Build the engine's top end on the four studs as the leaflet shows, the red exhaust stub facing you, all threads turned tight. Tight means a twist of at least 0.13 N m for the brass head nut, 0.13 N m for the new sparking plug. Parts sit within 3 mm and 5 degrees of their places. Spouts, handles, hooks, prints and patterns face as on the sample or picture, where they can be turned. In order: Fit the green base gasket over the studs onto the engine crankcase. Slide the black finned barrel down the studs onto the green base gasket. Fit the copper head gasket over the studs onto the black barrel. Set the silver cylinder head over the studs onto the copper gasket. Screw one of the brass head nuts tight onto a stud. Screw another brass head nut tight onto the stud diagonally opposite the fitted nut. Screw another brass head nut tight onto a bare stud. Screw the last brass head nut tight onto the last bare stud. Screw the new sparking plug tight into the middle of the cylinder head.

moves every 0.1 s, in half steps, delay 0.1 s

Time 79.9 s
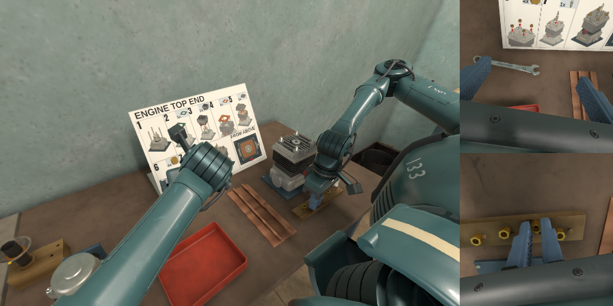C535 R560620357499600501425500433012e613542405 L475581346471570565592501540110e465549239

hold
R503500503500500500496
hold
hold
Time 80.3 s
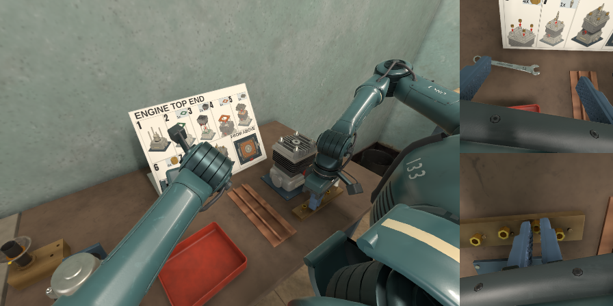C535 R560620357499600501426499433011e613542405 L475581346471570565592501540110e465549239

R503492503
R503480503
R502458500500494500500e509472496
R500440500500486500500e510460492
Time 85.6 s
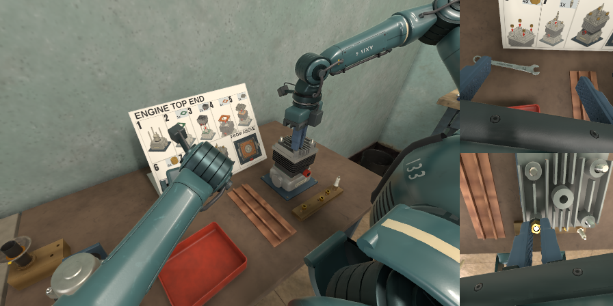C535 R547582379499600501579500562011e618505389 L475581346471570565592501540110e465549239

R498500501500610500500
R498500501500610500500
R500500502500612502500
R500500502500612500500e498486485
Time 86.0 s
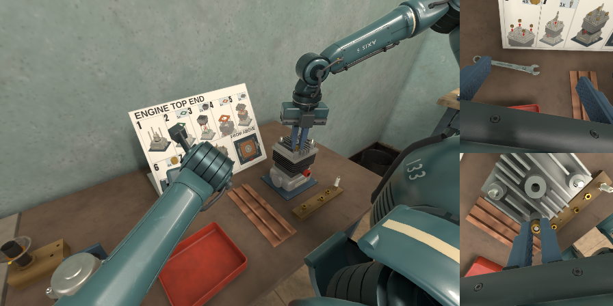C535 R547582379499600501597501476011e616497380 L475581346471570565592501540110e465550239

R500500502500612500500e498494493
R500500502500604500500
R498498501502566500500
hold
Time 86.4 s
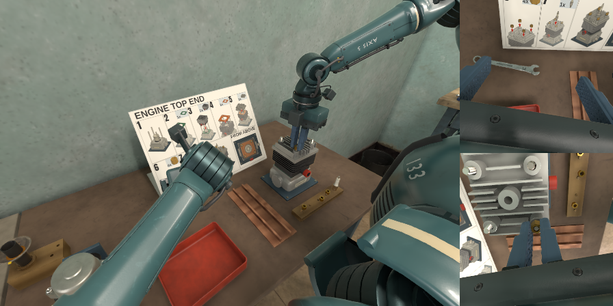C535 R547582379499600501560501420011e614494377 L475581346471570565592501540110e465549239

R500498502500504500500
hold
R500498502500500500510
R500498502500498500508
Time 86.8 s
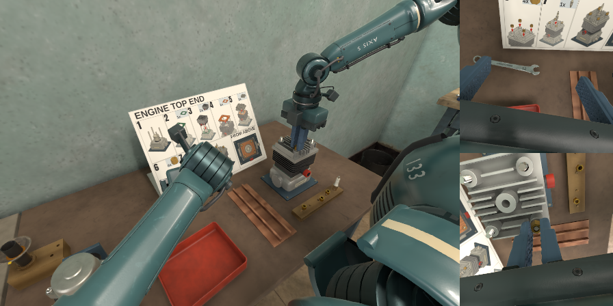C535 R547582379499600501558501419013e614494376 L475581346471570565592501540110e465550239

R500500500500488500500
R500502498500452500500
R500500500500412500500
R500500500500392500500
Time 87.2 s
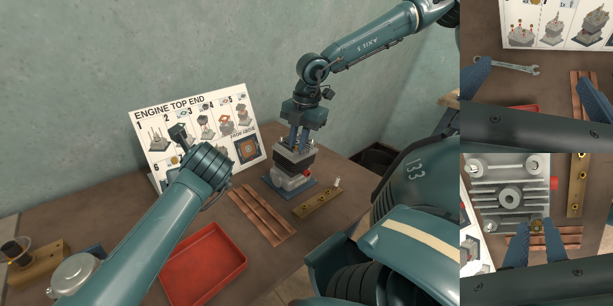C535 R547582379499600501575501434019e615495378 L475581346471570565592501540110e465549239

R500500500500390500500
R500500498500390500500
R500500500500388500500
R500500500502388500500
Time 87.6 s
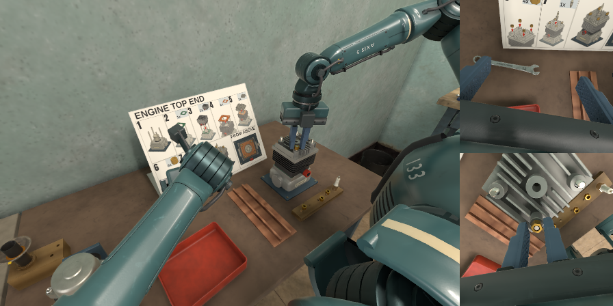C535 R547582379499600501598501518019e618504389 L475581346471570565592501540110e465550239

R500500500500390500500e504528524
R500500500500390500500
R500500500500388500500
R500500500500388500500
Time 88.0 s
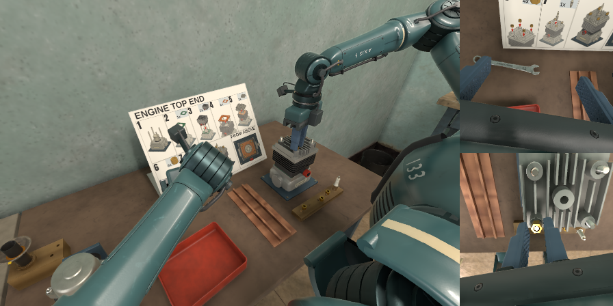C535 R547581379499600501555500584019e619511394 L475581346471570565592501540110e465550239

R500500500500390500500e501526519
R500500500500390500500
R500500500500388500500
R500502500500388500500
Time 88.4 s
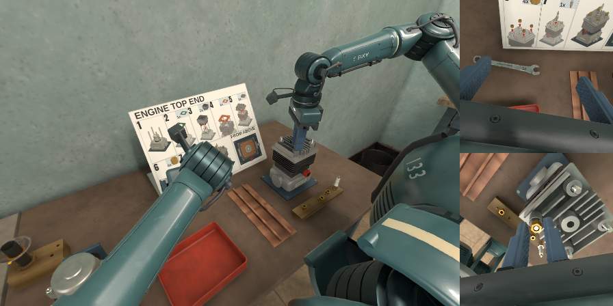C535 R547581379499600501478499598019e619517398 L475581346471570565592501540110e465549239

R500500500500388500500e499522510
R500500500500388500500
R500500500500390500500
R500500500500390500500
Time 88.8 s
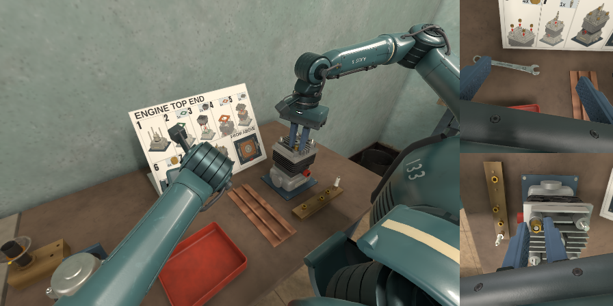C535 R547581379499600501414499552019e619522400 L475581346471570565592501540110e465550239

R500500500500388500500e498522510
R500500498500388500500
R500500500500390500500
R500500500500390500500e499518506
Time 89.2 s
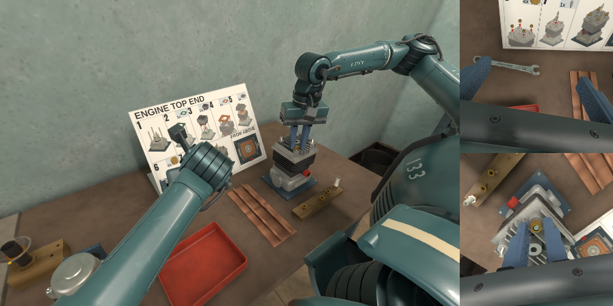C535 R547581379499600501403500474019e618527403 L475581346471570565592501540110e465549239

R500500500500388500500
R500500500500388500500
R500500500500396500489e497516505
R500500500500436500500
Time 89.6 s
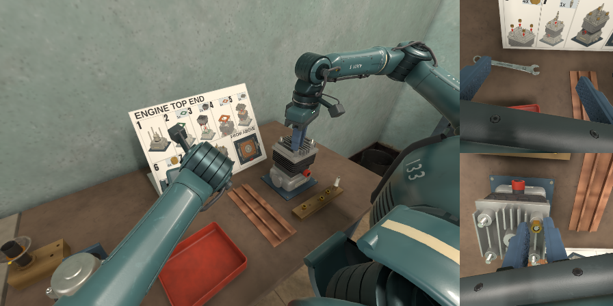C535 R547581379499600501443500418019e618531403 L475581346471570565592501540110e465550239

R500500500500484500500
R500502500500542500500
R500502500500588500500
R500502500500608500496e502478492
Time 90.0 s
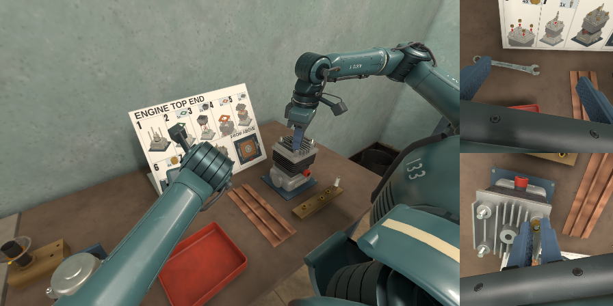C535 R547581379499600501433500426011e618530403 L475581346471570565592501540110e465549239

R500502500500612500500
R500502500500612500500
R500502500500612500500
R500502500500610500500e501476490
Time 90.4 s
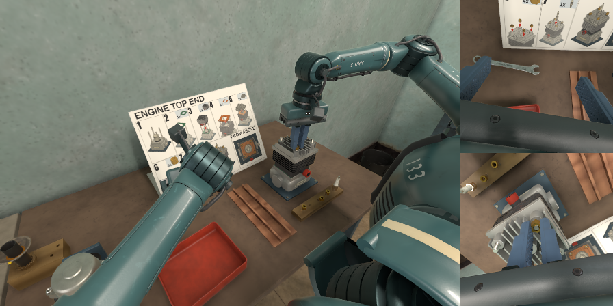C535 R547581379499600502400499497011e618526402 L475581346471570565592501540110e465550239

R500502500500610500500
R500502500500612500500
R500502500500612500500e501474488
R500502500500610500500
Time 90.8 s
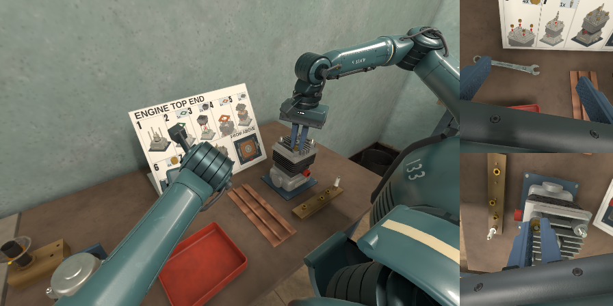C535 R547581379499600501428499570011e619521400 L475581346471570565592501540110e465550239

R500502500500610500500
R500502500500612500500
R500502500500612500500e500470484
R500502500500612500500
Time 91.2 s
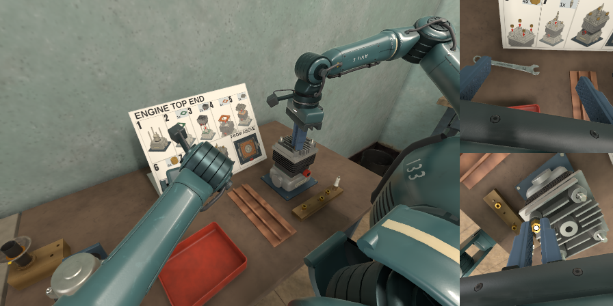C535 R547581379500600501501499600011e619515397 L475581346471570565592501540110e465550239

R498502500500610500500
R498502500500610500500
R500502500500612500500e498468477
R500500502500612500500
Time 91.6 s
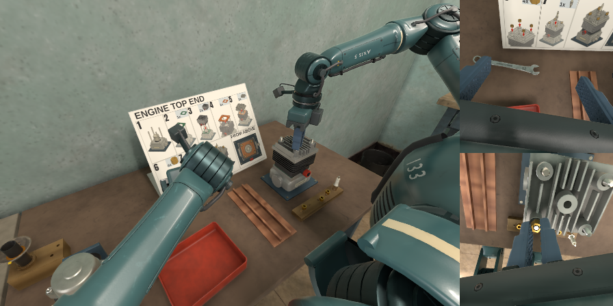C535 R547581379500600501565500576011e619511394 L475581346471570565592501540110e465549239

R500500502500612500500
R500500502500610500500
R500500502502610500500e492464467
R500500502502612500500
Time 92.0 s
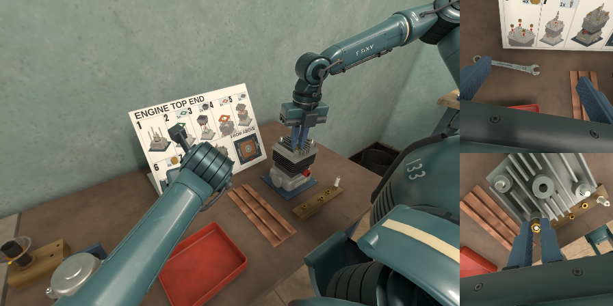C535 R547582379499600501600501496011e617503387 L475581346471570565592501540110e465549239

R500500502500612500500
R500500502500610500500
R500500502500604500500
R500500502500566500500
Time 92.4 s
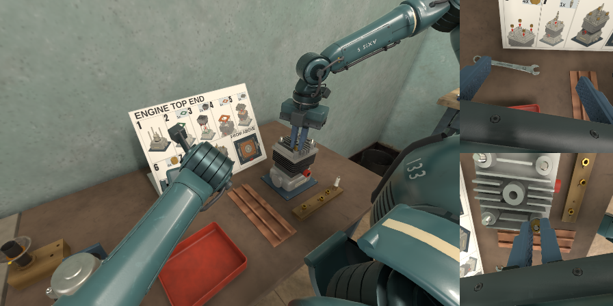C535 R547582379499600501567501426011e615496380 L475581346471570565592501540110e465549239

R500500502502526500500
hold
hold
R500500502500496500510
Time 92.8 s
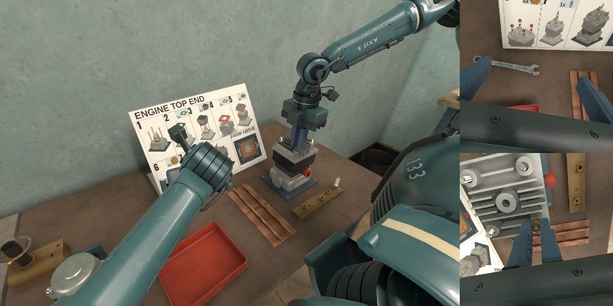C535 R547582379499600501558502419011e615495378 L475581346471570565592501540110e465549239

R500500502500488500508
R500500500500452500500
R500502498502412500500
R500502498502392500500
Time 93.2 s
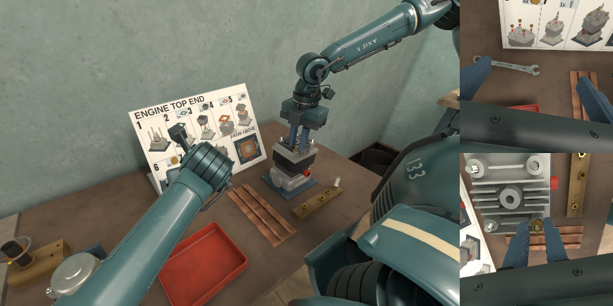C535 R547582379499600501575501434019e616496380 L475581346471570565592501540110e465549239

R500500500500390500500e509530531
R500500500500390498500
R500500500500388500500
R500500500500388500500
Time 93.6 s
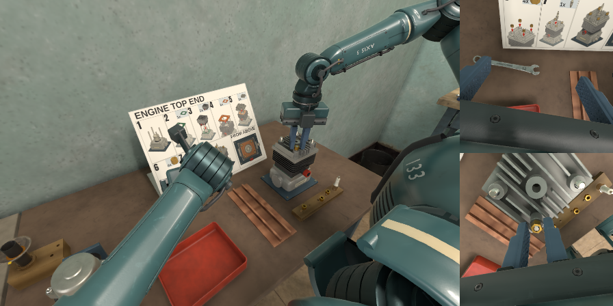C535 R547582379499600501598501519019e618505389 L475581346471570565592501540110e465550239

R500500500500390500500
R500502500500390500500e502528523
R500502500500388500500
R500500500500388500500
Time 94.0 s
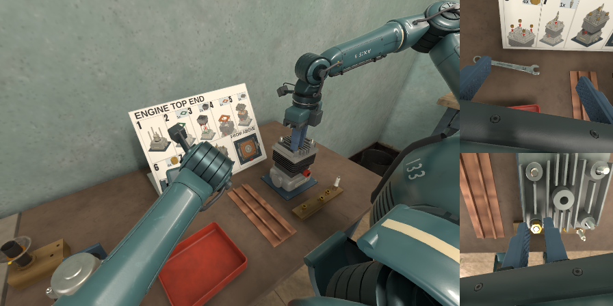C535 R547582379499600501555500584019e619511394 L475581346471570565592501540110e465549239

R500500500500388500500
R500500500500390500500e500524515
R500502500500390500500
R500502498500388500500
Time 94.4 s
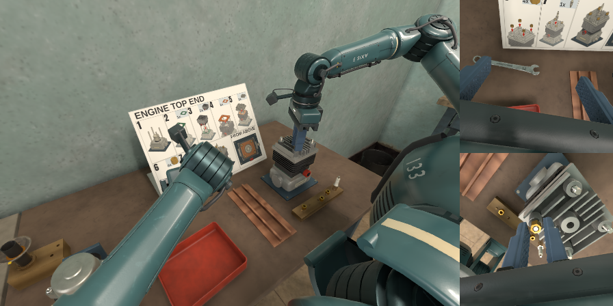C535 R547582379499600501488499599019e619516397 L475581346471570565592501540110e465549239

R500500500500388500500
R500500500500388500500e499522510
R500500500500390500500
R500500500500390500500
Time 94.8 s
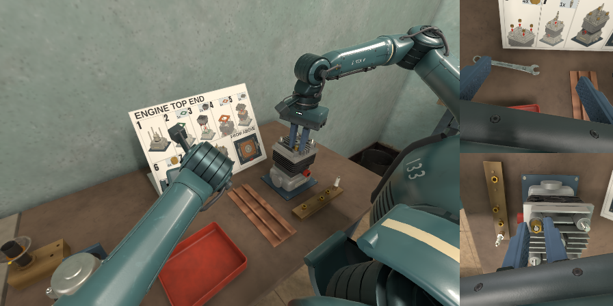C535 R547582379499600501414499552019e619523401 L475581346471570565592501540110e465550239

R500500500500388500500
R500502500500388500500e498518508
R500500500500388500500
R500500500500388500500
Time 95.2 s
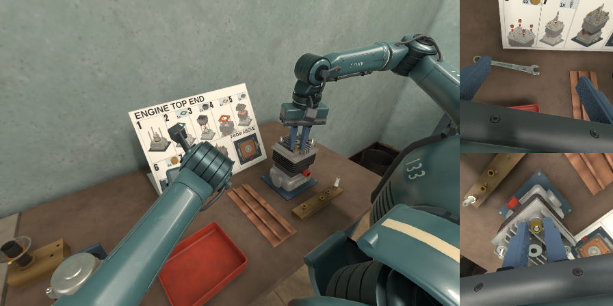C535 R547582379499600501404500474019e618527403 L475581346471570565592501540110e465549239

R500500500500390500500
R500502500500390500500e497518505
R500502500500396500489
R500500500500434500500
